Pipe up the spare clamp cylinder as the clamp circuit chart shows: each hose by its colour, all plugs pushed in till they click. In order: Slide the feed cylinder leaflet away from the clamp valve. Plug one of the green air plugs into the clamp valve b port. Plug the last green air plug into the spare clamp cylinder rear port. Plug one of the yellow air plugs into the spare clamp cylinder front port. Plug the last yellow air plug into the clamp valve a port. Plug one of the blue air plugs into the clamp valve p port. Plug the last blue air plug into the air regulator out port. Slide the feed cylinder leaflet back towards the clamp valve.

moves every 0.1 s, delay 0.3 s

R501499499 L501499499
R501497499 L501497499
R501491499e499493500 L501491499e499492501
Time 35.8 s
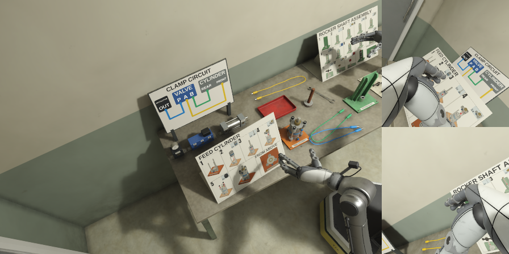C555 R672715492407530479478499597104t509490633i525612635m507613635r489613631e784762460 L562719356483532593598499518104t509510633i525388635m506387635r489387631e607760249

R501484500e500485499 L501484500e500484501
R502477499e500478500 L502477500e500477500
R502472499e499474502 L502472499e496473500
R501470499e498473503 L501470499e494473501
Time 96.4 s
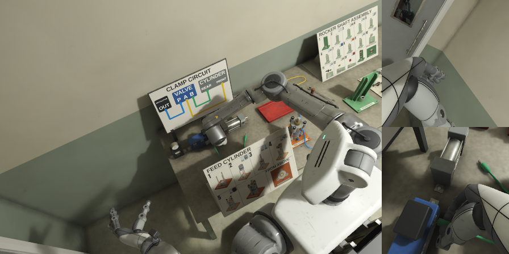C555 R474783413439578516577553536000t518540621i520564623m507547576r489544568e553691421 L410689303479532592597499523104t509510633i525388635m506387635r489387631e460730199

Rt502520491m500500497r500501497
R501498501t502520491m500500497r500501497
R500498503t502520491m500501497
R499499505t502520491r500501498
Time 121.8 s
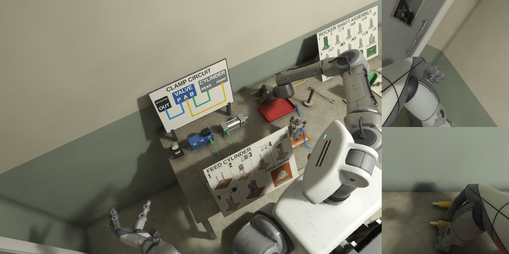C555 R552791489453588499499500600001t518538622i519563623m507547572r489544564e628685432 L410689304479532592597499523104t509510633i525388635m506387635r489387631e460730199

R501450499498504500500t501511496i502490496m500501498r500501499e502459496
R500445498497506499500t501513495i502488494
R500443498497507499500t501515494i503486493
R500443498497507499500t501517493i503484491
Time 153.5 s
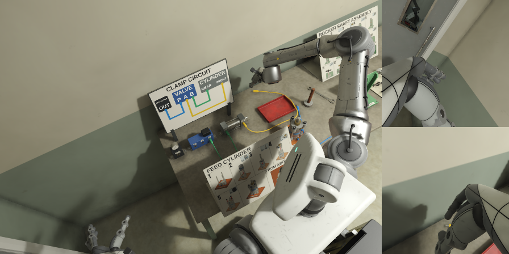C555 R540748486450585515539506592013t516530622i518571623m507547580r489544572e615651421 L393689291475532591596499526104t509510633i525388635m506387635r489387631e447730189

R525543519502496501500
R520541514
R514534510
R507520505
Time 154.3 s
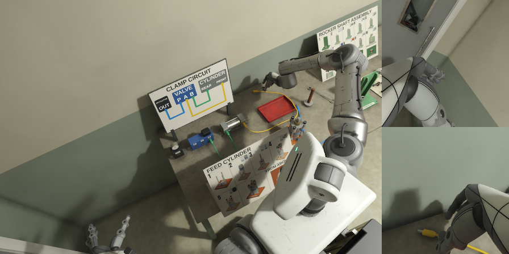C555 R559777502448584512524501597013t516530622i518571623m507547580r489544572e617672425 L393689292475532591596499526104t509510633i525388635m506387635r489387631e447730189

hold
hold
R499499499
hold
R499499499
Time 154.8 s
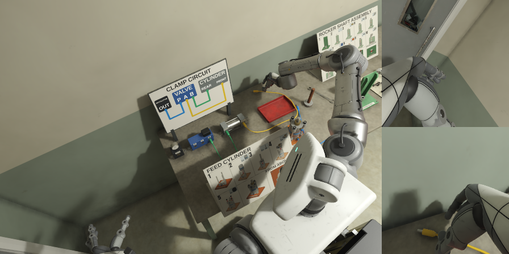C555 R559777502448584513524500597013t516530622i518571623m507547580r489544572e618673425 L393689292475532591596499526104t509510633i525388635m506387635r489387631e447730189

hold
hold
hold
R491508501
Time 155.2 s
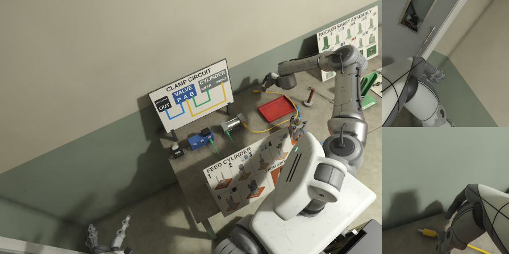C555 R559777502448584513524500597013t516530622i518571623m507547580r489544572e617673425 L393689292475532591596499526104t509510633i525388635m506387635r489387631e447730189

R482517503500501500500
R479523504e474521509
R483522504500501500500
R488518502
R494514501
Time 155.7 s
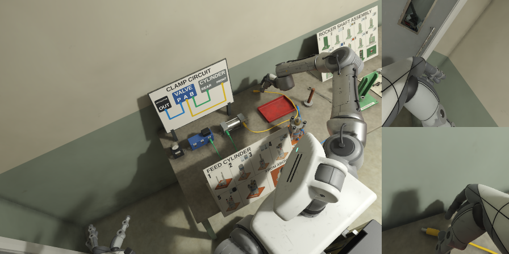C555 R554782503448584513525500597013t516530622i518571623m507547580r489544572e611678427 L393689291475532591596499526104t509510633i525388635m506387635r489387631e447730189

R498511500
R500509499
R500505499
hold
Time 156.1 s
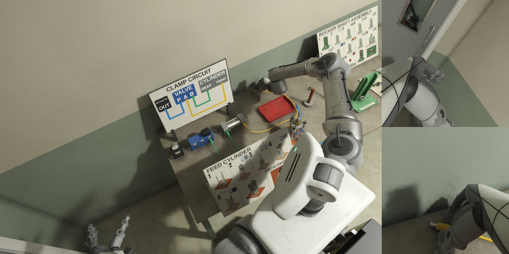C555 R550789504448584513525500597013t516530622i518571623m507547580r489544572e607684428 L393689291475532591596499526104t509510633i525388635m506387635r489387631e447730189

hold
Rt500503500i500497500
Rt501505500i501496500
hold
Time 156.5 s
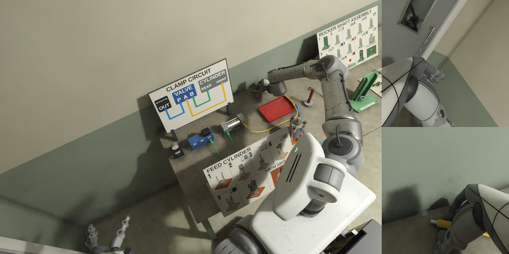C555 R549791504448584513525500597013t516530622i518571623m507547580r489544572e607685428 L393689291475532591596499526104t509510633i525388635m506387635r489387631e447730189

Rt501504500i501496500
Rt501504500i500496500
Rt501504500i500496500
Rt501504500i500496500
Rt499500500i500499500
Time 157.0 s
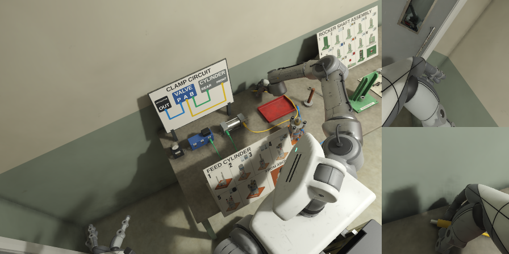C555 R549791504448584513525500597006t517535622i519567623m507547580r489544572e607685428 L393689291475532591596499526104t509510633i525388635m506387635r489387631e447730189

Rt500508497i501492496m500500498r500500498
Rt501516493i503484491m500500496r500500497
Rt502522490i504480488r500500497
Rt502521491m500500496r500500497
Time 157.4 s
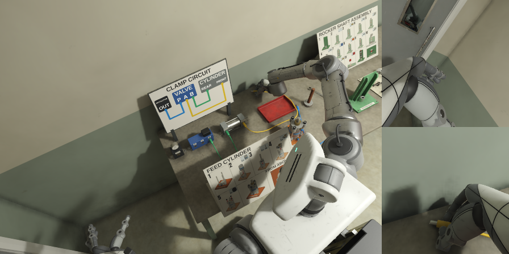C555 R549791504448584513525500597002t517537622i519565624m507547580r489544572e607686428 L393689291475532591596499526104t509510633i525388635m506387635r489387631e447730189

Rt502521491i504481489m500500497r500500497
Rt502521491m500500497r500500497
Rt502521491m500500497r500500497
Rt502521491m500500497r500501497
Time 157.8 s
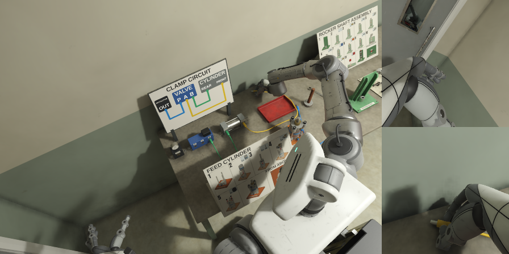C555 R549792504448584513525500597000t518540621i520563622m507547576r489544568e607686428 L393689292475532591596499526104t509510633i525388635m506387635r489387631e447730189

Rt502521491m500500497r500501497
R500495499t502521491m500500497r500501497
R500488499t502521491m500501497
R500477498t502521491r500501498
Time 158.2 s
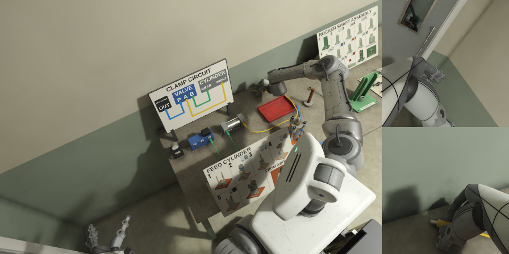C555 R549791504448584513525500597000t518540621i519563622m507547572r489544564e607686428 L393689291475532591596499526104t509510633i525388635m506387635r489387631e447730189

R500467497t502520491m500501499
R499458494t502520491m500501499r500501499
R498450490t502521491i504481490e506458495
R496446486500501500500t502521491e508455492
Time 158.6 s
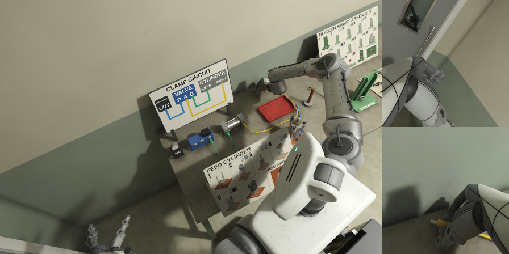C555 R549785504448584514525500597000t518540622i519563622m507548568r489546561e609679428 L393689292475532591596499526104t509510633i525388635m506387635r489387631e447730189

R494445482500502500500t502520491
R492448478500503500500t502520490i504480489
R490450474500505499500t502520490
R487452470500506499500t502520490e510471488
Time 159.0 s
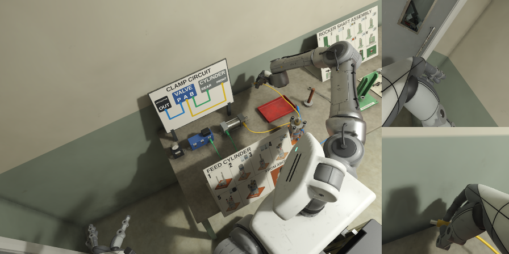C555 R548768501448584515526499597000t518540622i519563623m507549567r489546560e612666425 L393689292475532591596499526104t509510633i525388635m506387635r489387631e447730189

R485454467501506499500t502520491e506473489
R483457464501507499500t502520491
R481461461501508499500t502520491
R479465458501509499500t502520490
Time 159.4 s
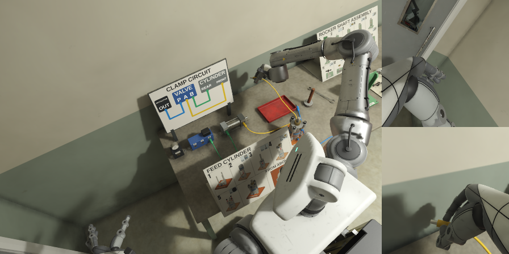C555 R544747491450584519533498594000t518540622i519563623m507549567r489546560e618653420 L393689291475532591596499526104t509510633i525388635m506387635r489387631e447730189

R477470456501510499500t502520490
R474474454501511499500t502520490e469480501
R472478452501511499500t502520491e458479502
R470483452502511498500t502520491
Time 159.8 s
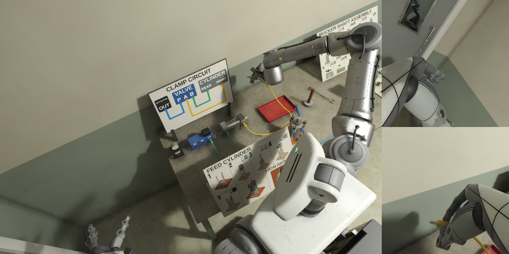C555 R537731477453584526543496590000t518540622i519563623m507549567r489546560e618644417 L393689291475532591596499526104t509510633i525388635m506387635r489387631e447730189

R469487451502512498500t502520491
R468494451502512498500t502520490
R467499451501512498500t502520490
R466504452501513497500t502520490e423500496
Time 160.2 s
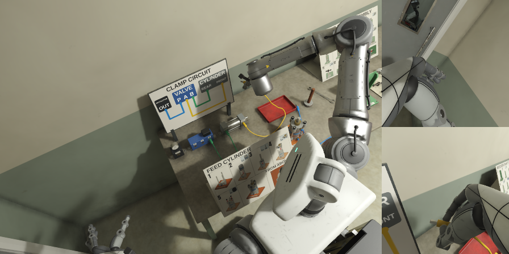C555 R526722458459584535556493582000t518540622i519563623m507549567r489546560e604636418 L393689291475532591596499527104t509510633i525388635m506387635r489387631e447730189

R465508453501513497500t502520491e421505492
R464513454502512498500t502520491e423513489
R465518456501511498500t502520490e424513481
R466523459501511498500t502520490e425512473
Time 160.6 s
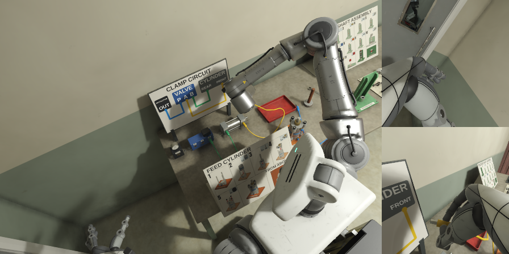C555 R513721440468584544570490571000t518540621i519563623m507549567r489546560e577634419 L393689291475532591596499527104t509510633i525388635m506387635r489387631e447730189

R466525461501511498500t502520490e427511466
R467530464501510499500t502520490e436522469
R468533467500509499500t502520490e443526468
R470537470500509499500t502520490e449531468
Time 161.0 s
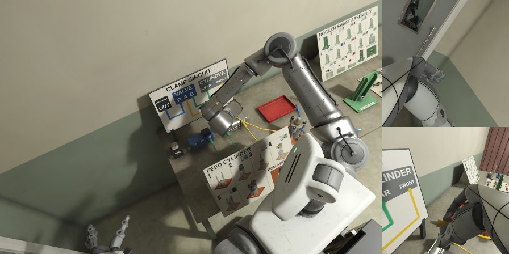C555 R496730421480584551581485556000t518540621i519563623m507549567r489546560e538640408 L393689291475532591596499527104t509510633i525388635m506387635r489387631e447730189

R471539474500508499500t502520490e455537470
R473542477500507499500t502520490
R476545482500506499500t502520490
R479548486500505500500t502520490
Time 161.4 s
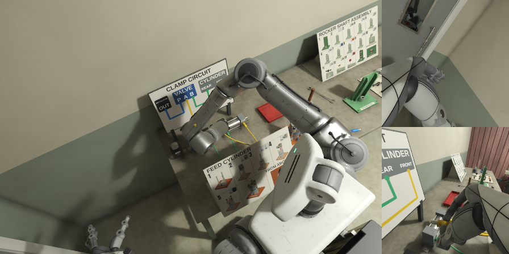C555 R484742409489584554587483546000t518540621i519563623m507549567r489546560e521648399 L393689291475532591596499527104t509510633i525388635m506387635r489387631e447730189

R481549491t502520490
R486546495t502520490
R491540499t502520490e493543491
R495532502500500501500t502520490e500541499
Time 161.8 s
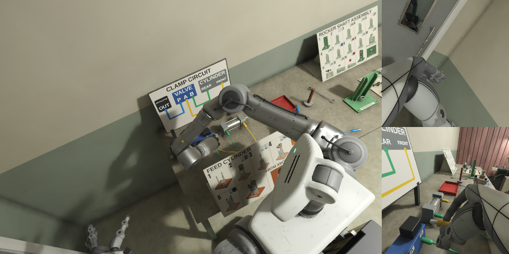C555 R473760401496584555591480536000t518540621i519563623m507549567r489546560e507668390 L393689291475532591596499527104t509510633i525388635m506387635r489387631e447730189

R498525503t502520490e504536503
R500516503t502520490e504525503
R501507502t502520490
Rt502520490
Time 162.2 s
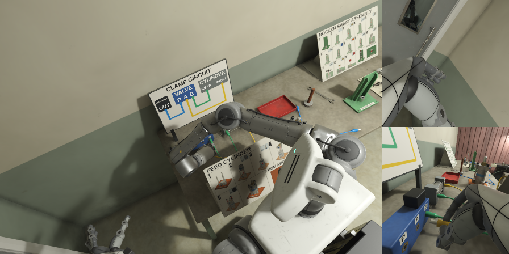C555 R468778400497583555592480535000t518540621i519563623m507549567r489546560e504686386 L393689291475532591596499526104t509510633i525388635m506387635r489387631e447730189

Rt502520490
Rt502520490
Rt502520490
Rt502520490
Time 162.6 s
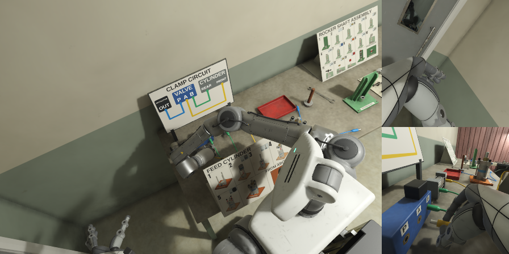C555 R468782401496584555592481535000t518540621i519563623m507549567r489546560e505692387 L393689291475532591596499526104t509510633i525388635m506387635r489387631e447730189

R503499501t502520490
Rt502520490
Rt502521490
Rt502521490
Rt502520490
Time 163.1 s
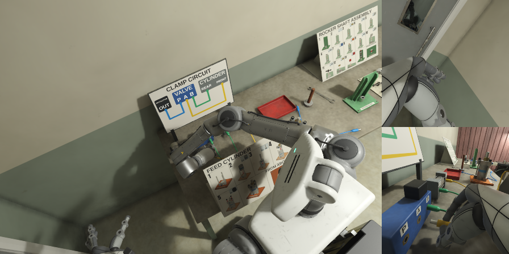C555 R468782401496584555591481536000t518540621i519563623m507549567r489546560e505692387 L393689291475532591596499526104t509510633i525388635m506387635r489387631e447730189

Rt502520490
Rt502520490
Rt502521490i503481489
Rt502521490
Rt502520490
Rt502520490
Rt502519491i501481490
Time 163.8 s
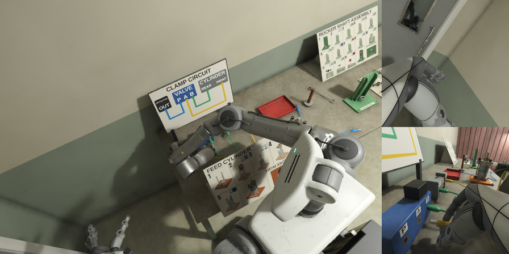C555 R468782401496584555591481536000t518540621i520563623m507549567r489546560e505692387 L393689291475532591596499526104t509510633i525388635m506387635r489387631e447730189

Rt501514494i500487494r500501499
Rt501508497i499492497m500500499
hold
Rm499500500
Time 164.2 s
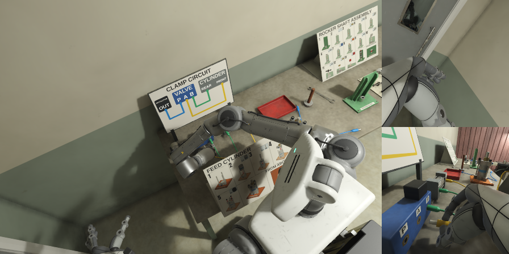C555 R468782401496584555591481536000t518540622i522563623m507549567r489546560e505692387 L393689291475532591596499526104t509510633i525388635m506387635r489387631e447730189

Ri501491496m500500501r500500501
Rt501510496
Rt502511496i502489495
Rt502512496
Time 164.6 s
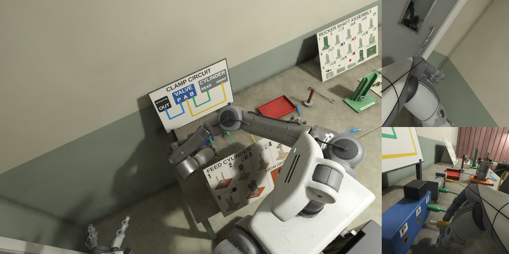C555 R468782401496584555591481536000t518539622i519563624m507549567r489547559e505692387 L393689291475532591596499526104t509510633i525388635m506387635r489387631e447730189

Ri502488494
Rt502513495
Rt502513495i502487494
hold
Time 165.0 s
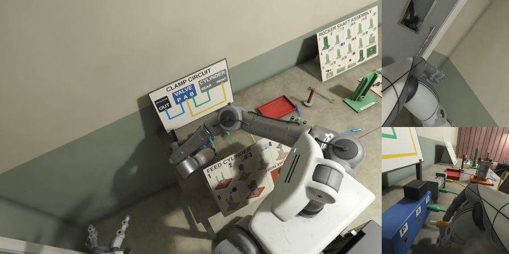C555 R468782401496584555591481536000t518540622i520563624m507549568r489547560e505692387 L393689291475532591596499526104t509510633i525388635m506387635r489387631e447730189

Rt502514494
Rt502514494i502486493
Rt502515494
Rt502515494i502485493
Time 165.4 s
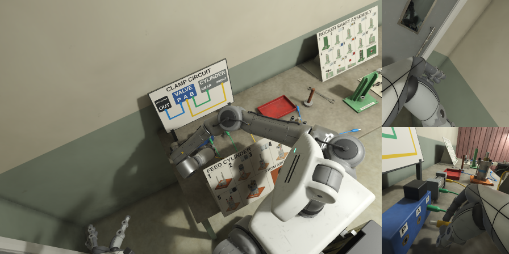C555 R468782401496584555591481536000t518540622i519563624m507549568r489547560e505692387 L393689291475532591596499526104t509510633i525388635m506387635r489387631e447730189

Rt502515493i503485492
Rt502516493
Rt502516493i503484492
Rt502516493
hold
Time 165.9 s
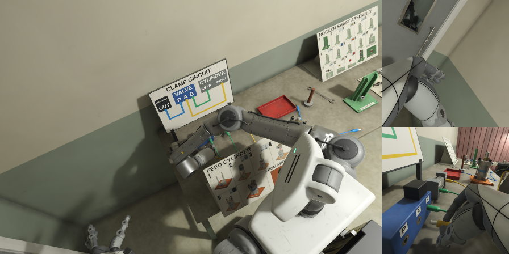C555 R468782401496584555591481536000t518540622i519563624m507549568r489547560e505692387 L393689291475532591596499526104t509510633i525388635m506387635r489387631e447730189

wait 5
Rt502516493
Rt502516493
Rt502516493
Rt502516493
Rt502516493
Rt502516494
Rt502516494
Rt502516493
Rt502516493
Rt502516493
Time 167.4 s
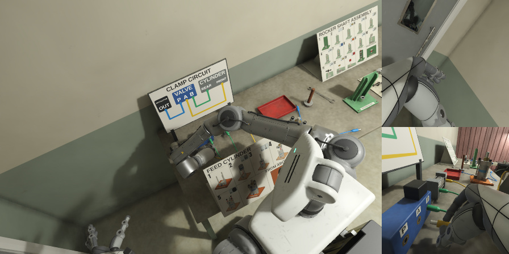C555 R468782401496584555591481536000t518540622i519563624m507549568r489547560e505692387 L393689291475532591596499526104t509510633i525388635m506387635r489387631e447730189

Rt502516493
Rt502516493
Rt502516493
Rt502516493
Rt502516493
Rt502516493
Rt501516493
Rt501516493
Rt501516493
Rt501516493
Rt501516493
Rt501516493
Rt501516493
Rt501516493
Rt501516493
Rt501516493
Rt501516493
Rt501516493
Rt501516493
Rt501516493i503484491
Rt501516493
Rt501516493
Rt501516493
Rt501516493
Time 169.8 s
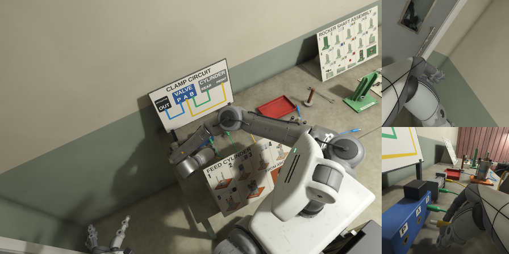C555 R468782401496584555591481536000t518540622i519563624m507549568r489547560e505692387 L393689291475532591596499526104t509510633i525388635m506387635r489387631e447730189

Rt501516493
Rt501516493
Rt501516493
Rt501516493
Rt501516493
Rt501516493
Rt501516493
Rt501516493
Rt501516493
Rt501516493
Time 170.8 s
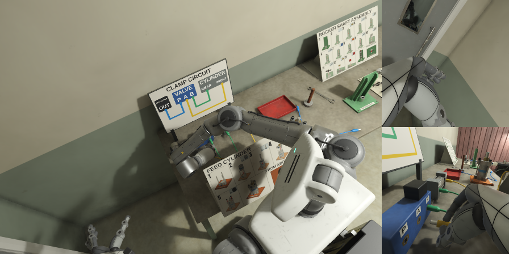C555 R468782401496584555591481536000t518540622i519563623m507549568r489547560e505692387 L393689291475532591596499526104t509510633i525388635m506387635r489387631e447730189

Rt501516493
Rt501516493
Rt501516493
Rt501516493
Rt501516493
Rt501516493
Rt501516493
Rt501516493
Rt501516493
Rt501516493
Rt501516493
Rt501516493
Rt501516493
Rt501516493
Rt501516493
Rt501516493
Rt501516493
Rt501516493
Rt501516493
Rt501516493
Rt501516493
Rt501516493
R500499502t501516493
R498500506t501516493
R497501508501500500500t501516493
R497501508t501516493e499509498
R497501508t501516493e501508500
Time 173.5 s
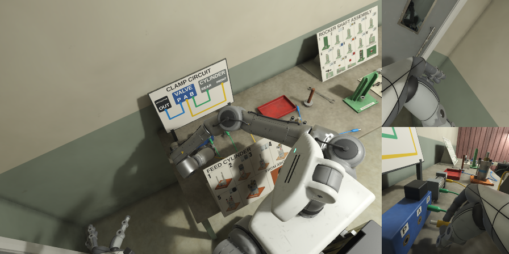C555 R468782403496583555592481536000t518540622i519563623m507549568r489547560e505692387 L393689291475532591596499526104t509510633i525388635m506387635r489387631e447730189

R498500507t501516493
R499499506t501516493
R499499505t501516493
Rt501516493
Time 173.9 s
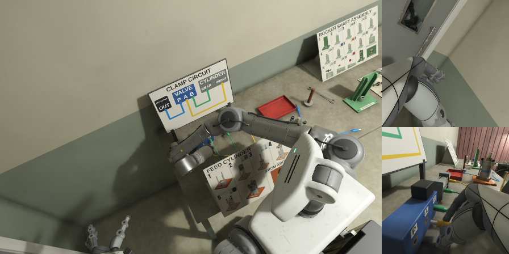C555 R466783406496583555591480535000t518540622i519563623m507549568r489547560e506694387 L393689291475532591596499526104t509510633i525388635m506387635r489387631e447730189

R501500502t501516493
R502500501t501516493
R502501502t501516493
R502501501t501517493
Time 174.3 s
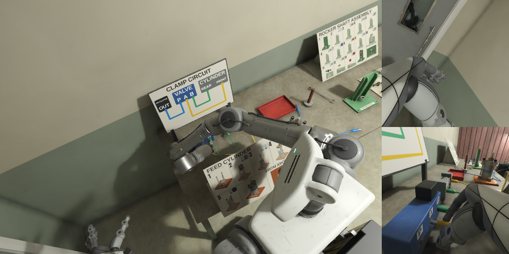C555 R465783407496583556591481535000t518540622i519563623m507549568r489547560e506694387 L393689291475532591596499526104t509510633i525388635m506387635r489387631e447730189

R502501501t501517493
R503501501500501500500t501517493
Rt501517493
R502500501t501517493
